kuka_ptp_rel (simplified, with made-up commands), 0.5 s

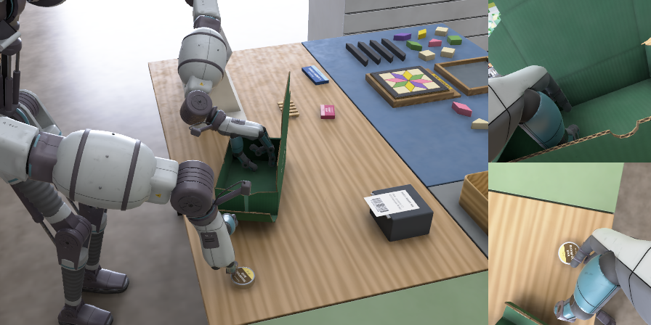R joints 90 66 -92 76 99 -62 96, 723 -501 77, 9 75 -65, 10 -66 -74, 49, tips 22 11 153, 22 107 155, 9 54 93. L joints 98 14 -122 96 11 -71 128, 738 -107 26, 38 -14 -91, -92 -12 -37, 16, tips 23 -34 149, 22 -88 155, 9 -54 93. Torso joints 523. Base. Camera 916 -1383 941, -14 80 -58, 99 15 -4

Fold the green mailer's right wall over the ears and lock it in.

R: PTP_REL {A1 -0.54, A2 -0.30, A3 0.14, A4 0.51, A5 -0.02, A6 0.59, A7 0.64}
R: GRIP(22.2)
R: SET_thumb({thumb_x -0.1, thumb_y 13.4, thumb_z 0.1})
R: SET_index({index_x 1.0, index_y -16.3, index_z 0.1})
L: GRIP(42.6)
L: SET_thumb({thumb_x -0.9, thumb_y 0.7, thumb_z 0.3})
